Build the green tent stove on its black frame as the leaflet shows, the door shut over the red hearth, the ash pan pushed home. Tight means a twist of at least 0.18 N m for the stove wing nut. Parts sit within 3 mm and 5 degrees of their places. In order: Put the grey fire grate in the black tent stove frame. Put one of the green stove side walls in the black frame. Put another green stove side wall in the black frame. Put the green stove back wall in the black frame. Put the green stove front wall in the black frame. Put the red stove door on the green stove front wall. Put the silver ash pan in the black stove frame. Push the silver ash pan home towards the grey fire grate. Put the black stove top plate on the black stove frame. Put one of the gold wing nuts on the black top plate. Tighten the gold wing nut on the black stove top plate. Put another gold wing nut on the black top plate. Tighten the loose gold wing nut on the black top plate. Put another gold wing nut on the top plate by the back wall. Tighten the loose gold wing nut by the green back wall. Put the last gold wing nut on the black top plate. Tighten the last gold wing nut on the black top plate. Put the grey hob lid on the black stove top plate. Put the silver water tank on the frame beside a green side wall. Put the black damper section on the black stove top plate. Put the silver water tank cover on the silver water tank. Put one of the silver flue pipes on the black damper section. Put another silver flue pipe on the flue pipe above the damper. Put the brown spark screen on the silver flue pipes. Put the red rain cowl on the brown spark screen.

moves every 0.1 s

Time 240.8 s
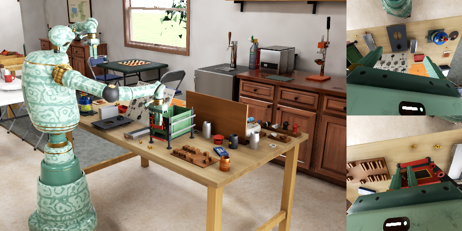C517 R477671759500600500424500565017e416613719 L363588871499600500459499591110e314549923

R500499500
hold
hold
hold
R499500503501502500500
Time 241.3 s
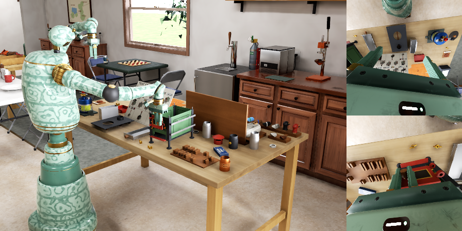C517 R477671759500600500424500565017e416613719 L363588871499600500459499591110e314549923

R499501507501505499500
R500501508500506499500
R501501507500507500500
R501501506
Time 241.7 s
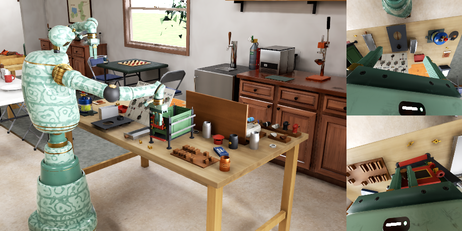C517 R477672763501600500430500572017e416613721 L363588871499600500459499591110e314549923

R501501505
R502501505500497500500
R504500505500494500500
R505500505500493500500
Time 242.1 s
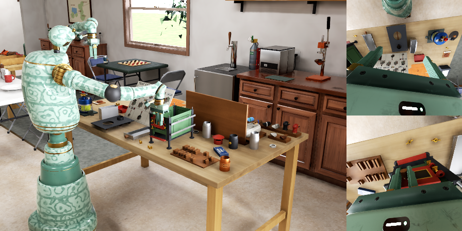C517 R479673765500600500426500568017e417614724 L363588871499600500459499591110e314549923

R504500503500494500500
R502499502500496499500
hold
hold
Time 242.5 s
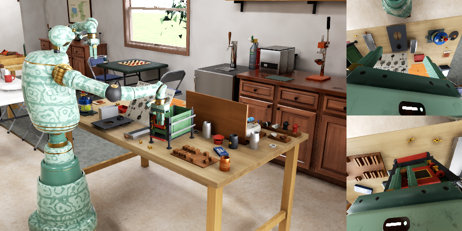C517 R479673765501600500423501564017e418614725 L363588871499600500459499591110e314549923

hold
hold
R500501500500500501500
R500501499
R500502499
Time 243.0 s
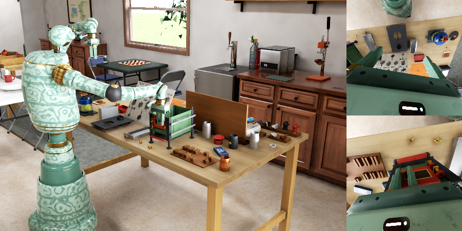C517 R480673765500600500423500564017e418614726 L363588871499600500459499591110e314549923

R499504499
R499505500
R499506500
R500506500
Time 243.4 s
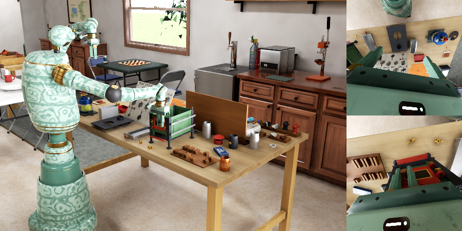C517 R479676765500600500423500564017e418615726 L363588871499600500459499591110e314549923

R500506500
R499504500
hold
hold
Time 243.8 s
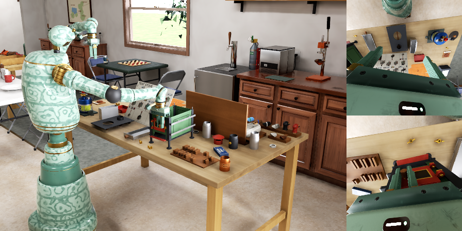C517 R479677765500600500423500564017e418616726 L363588871499600500459499591110e314549923

hold
R500500500500500500523
hold
hold
hold
